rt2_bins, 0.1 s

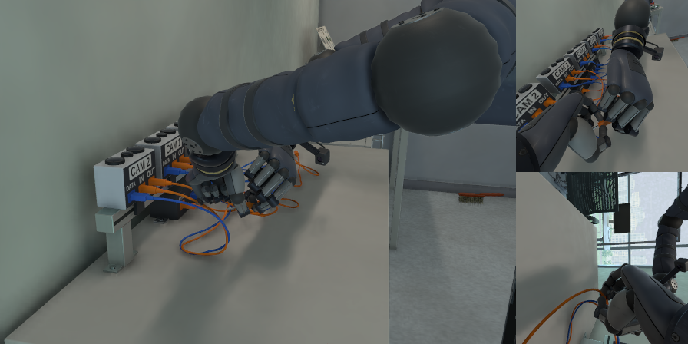R 407 232 87, 51 50 -70, -60 79 13, 0, tips 17 37 106, 19 53 108, 6 44 66, -10 40 60, -21 39 54. L 421 240 86, -24 -25 -94, -61 79 -6, 2, tips 19 -34 106, 18 -58 108, 7 -44 66, -10 -42 58, -22 -41 53. Base. Camera 185 953 397, 26 -91 -31, -96 -28 1

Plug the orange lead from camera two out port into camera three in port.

0 128 128 128 128 128 128 255 128 128 128 128 128 128 128 128 127 128 128 127 128 128 128 128 128 128 128 128 128 242 128 129 128 128 127 128 128 128 128 128 128 128 128 128 128 128 128 128
